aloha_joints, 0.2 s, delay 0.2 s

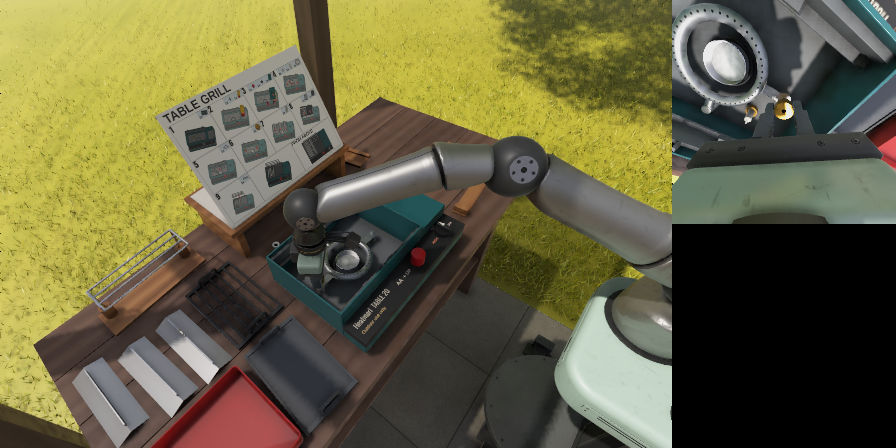R joints -15 61 40 54 -35 75 -171, 627 358 85, 0 0 -100, -62 79 0, 26. Torso joints 468. Base. Camera 258 635 775, 48 -46 -75, -74 -67 -7
[-0.258, 1.072, 0.691, 0.940, -0.616, 1.304, -2.983, 0.23, 0.468, 0.000, 0.000, 0.000]

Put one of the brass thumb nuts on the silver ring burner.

[-0.260, 1.082, 0.687, 0.945, -0.619, 1.290, -2.981, 0.00, 0.468, 0.000, 0.000, 0.000]
